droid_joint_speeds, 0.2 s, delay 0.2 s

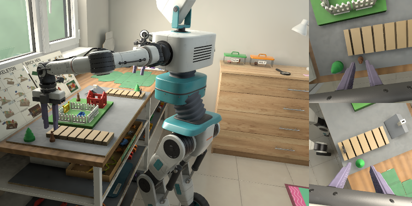R joints 80 41 -73 79 -90 91 -51, 546 -221 154, 0 21 -98, 100 -3 0, 63. L joints 67 98 -81 93 92 -76 -67, 320 598 85, 0 0 -100, -88 -47 0, 34. Torso joints 339. Base. Camera -758 1230 641, 58 -74 -34, -77 -63 5

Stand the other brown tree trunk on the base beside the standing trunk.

[0.00, 0.00, 0.00, 0.00, 0.00, 0.00, 0.00, 0.51, -0.11, -0.08, -0.11, -0.07, -0.01, 0.22, 0.01, 0.73, 0.000, 0.000, 0.000, 0.00]
